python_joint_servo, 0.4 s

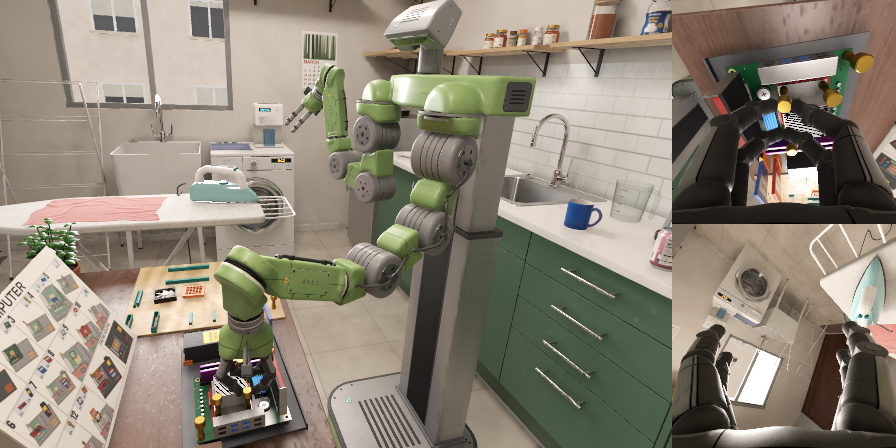R joints 72 -4 95 76 115 154 -5, 222 -631 1231, 24 -75 -62, 74 56 -39, 126, tips 18 -74 147, 18 74 147, -18 74 147, -18 -74 147. L joints 24 16 43 53 77 -155 -140, 543 356 839, 0 -19 -98, 99 -11 2, 12, tips 18 14 147, 18 -14 146, -18 -6 143, -18 6 143. Torso joints 640. Base. Camera 583 984 1381, -29 -90 -34, -96 29 4
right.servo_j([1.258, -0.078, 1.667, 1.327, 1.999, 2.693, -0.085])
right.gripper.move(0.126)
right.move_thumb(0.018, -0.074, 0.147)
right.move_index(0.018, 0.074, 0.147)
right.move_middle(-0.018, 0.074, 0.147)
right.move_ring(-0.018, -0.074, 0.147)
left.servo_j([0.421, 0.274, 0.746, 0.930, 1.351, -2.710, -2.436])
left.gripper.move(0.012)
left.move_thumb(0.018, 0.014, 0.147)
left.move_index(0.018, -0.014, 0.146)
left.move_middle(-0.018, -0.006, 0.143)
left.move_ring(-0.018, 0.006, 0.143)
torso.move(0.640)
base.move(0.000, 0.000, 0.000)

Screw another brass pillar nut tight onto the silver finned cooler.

right.servo_j([1.258, -0.079, 1.654, 1.343, 1.995, 2.698, -0.089])
left.servo_j([0.409, 0.327, 0.721, 0.872, 1.425, -2.843, -2.763])
left.gripper.move(0.000)
left.move_thumb(0.018, 0.005, 0.143)
left.move_index(0.018, -0.001, 0.142)
left.move_middle(-0.018, -0.001, 0.141)
left.move_ring(-0.018, 0.001, 0.141)
torso.move(0.642)
